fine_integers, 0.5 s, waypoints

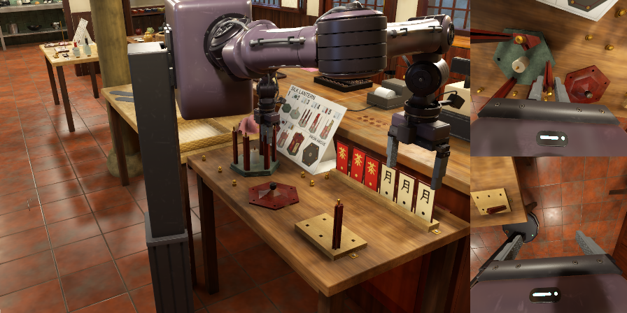R 411 -351 398, 0 0 -100, 25 -97 0, 110. L 333 490 154, 0 0 -100, 38 -93 0, 23. Base. Camera -123 -1087 826, 18 89 -41, 98 -22 -4
41145,-35108,39825,31158,3908,-7,11000,33300,49002,15387,30801,6018,-38,2255,0,0,0

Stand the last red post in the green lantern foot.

41140,-35077,39840,31164,3910,-10,11000,33288,48995,17095,30800,6021,-33,3581,0,1,-1
